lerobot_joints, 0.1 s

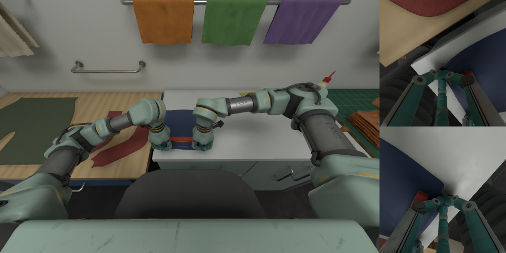R joints 84 23 -100 116 -131 98 64, 398 -55 437, 0 0 -100, -100 -1 0, 1, tips 0 -6 147, 8 7 147, -7 6 147. L joints 57 31 -65 121 122 -139 -46, 396 124 438, -1 0 -100, 100 1 -1, 0, tips 0 6 147, 5 -3 147, -10 -7 147. Torso joints 343. Base. Head 0 52. Camera 102 0 970, 62 0 -79, 0 -100 0
{"right_j1.pos": 83.6, "right_j2.pos": 22.9, "right_j3.pos": -99.8, "right_j4.pos": 116.0, "right_j5.pos": -130.8, "right_j6.pos": 97.9, "right_j7.pos": 64.2, "right_grip.pos": 1, "right_thumb_x.pos": 0.0, "right_thumb_y.pos": -5.6, "right_thumb_z.pos": 147.2, "right_index_x.pos": 8.0, "right_index_y.pos": 7.2, "right_index_z.pos": 147.1, "right_middle_x.pos": -7.4, "right_middle_y.pos": 5.8, "right_middle_z.pos": 146.6, "left_j1.pos": 57.0, "left_j2.pos": 31.2, "left_j3.pos": -65.4, "left_j4.pos": 121.0, "left_j5.pos": 122.2, "left_j6.pos": -139.3, "left_j7.pos": -45.6, "left_grip.pos": 0, "left_thumb_x.pos": 0.0, "left_thumb_y.pos": 6.4, "left_thumb_z.pos": 147.1, "left_index_x.pos": 4.6, "left_index_y.pos": -2.7, "left_index_z.pos": 146.5, "left_middle_x.pos": -9.6, "left_middle_y.pos": -7.1, "left_middle_z.pos": 147.4, "t1.pos": 343.0, "forward.pos": 0.0, "left.pos": 0.0, "turn_left.pos": 0.0, "pan.pos": -0.1, "tilt.pos": 51.7}

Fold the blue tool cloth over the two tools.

{"right_j1.pos": 84.5, "right_j2.pos": 22.6, "right_j3.pos": -99.3, "right_j4.pos": 115.8, "right_j5.pos": -129.9, "right_j6.pos": 98.5, "right_j7.pos": 63.8, "right_grip.pos": 8, "right_thumb_x.pos": 0.0, "right_thumb_y.pos": 12.1, "right_thumb_z.pos": 136.4, "right_index_x.pos": -12.9, "right_index_y.pos": -7.7, "right_index_z.pos": 132.1, "right_middle_x.pos": 12.4, "right_middle_y.pos": -7.2, "right_middle_z.pos": 131.6, "left_j1.pos": 58.7, "left_j2.pos": 31.0, "left_j3.pos": -65.9, "left_j4.pos": 121.0, "left_j5.pos": 123.5, "left_j6.pos": -139.1, "left_j7.pos": -45.0, "left_grip.pos": 10, "left_thumb_x.pos": 0.0, "left_thumb_y.pos": -12.3, "left_thumb_z.pos": 136.1, "left_index_x.pos": -15.1, "left_index_y.pos": 9.3, "left_index_z.pos": 131.7, "left_middle_x.pos": 13.0, "left_middle_y.pos": 7.9, "left_middle_z.pos": 131.5, "t1.pos": 343.1, "forward.pos": -0.1, "left.pos": -0.1, "turn_left.pos": 0.0, "pan.pos": -0.1, "tilt.pos": 51.7}
